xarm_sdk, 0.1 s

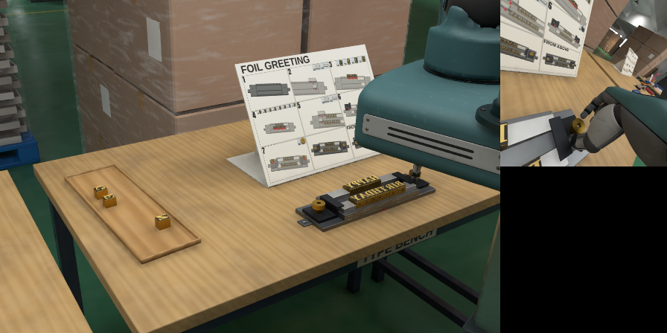R 265 -341 890, 13 -2 -99, 34 -94 7, 22, tips 16 21 124, 15 73 125, 6 44 74. Base. Camera -217 787 1450, 60 -67 -43, -74 -67 1
arm.set_servo_cartesian([264.9, -340.7, 890.2, 176.2, -6.5, 20.6])
arm.set_gripper_position(198)
arm.move_thumb(15.9, 21.0, 124.4)
arm.move_index(15.3, 73.1, 125.1)
arm.move_middle(6.4, 43.7, 74.0)
base.move(0.0, 0.0, 0.0)

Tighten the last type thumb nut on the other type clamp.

arm.set_servo_cartesian([265.3, -336.6, 889.1, 175.0, 7.5, 38.3])
arm.set_gripper_position(313)
arm.move_thumb(16.0, 8.0, 125.3)
arm.move_index(15.3, 73.0, 125.0)
arm.move_middle(6.4, 44.0, 73.5)
base.move(-0.1, 0.0, 0.0)
